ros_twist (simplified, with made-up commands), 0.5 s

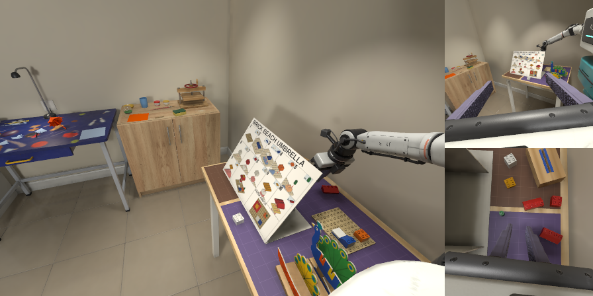R 404 -713 89, 35 -13 -93, -40 -91 -3, 32. L 377 272 378, 28 -95 -17, -96 -29 4, 128. Base. Head -37 32. Camera 141 -54 620, 68 -51 -53, -60 -80 0

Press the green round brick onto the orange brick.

right_twist: {linear: {x: 0.135, y: 0.071, z: -0.058}, angular: {x: -0.04, y: 0.00, z: 0.46}}
right_gripper: {position: 0.032}
left_twist: {linear: {x: 0.000, y: 0.000, z: 0.000}, angular: {x: 0.00, y: 0.00, z: 0.00}}
left_gripper: {position: 0.128}
cmd_vel: {linear: {x: 0.000, y: 0.000}, angular: {z: 0.000}}
head: {pan: 0.00, tilt: 0.00}
